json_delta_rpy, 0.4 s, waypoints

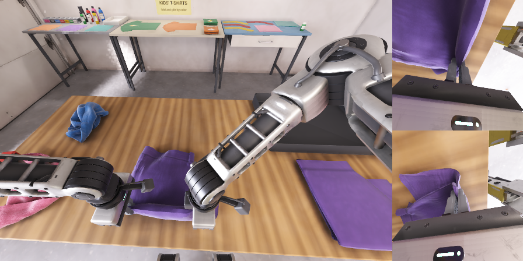R 227 -18 52, 0 0 -100, -100 4 0, 4. L 234 194 52, 0 -1 -100, -100 3 0, 7. Base. Head 0 48. Camera 119 0 522, 67 0 -74, 0 -100 0

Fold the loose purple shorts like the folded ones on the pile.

{"right": {"position": {"x": -8.7, "y": 0.9, "z": -4.8}, "rotation": {"roll": 0.0, "pitch": 0.0, "yaw": -0.1}, "grip": 0.00}, "left": {"position": {"x": -8.2, "y": 1.6, "z": -4.9}, "rotation": {"roll": 0.0, "pitch": 0.1, "yaw": 0.0}, "grip": 0.04}, "base": {"forward": -0.1, "left": 0.0, "turn_left": 0.0}}
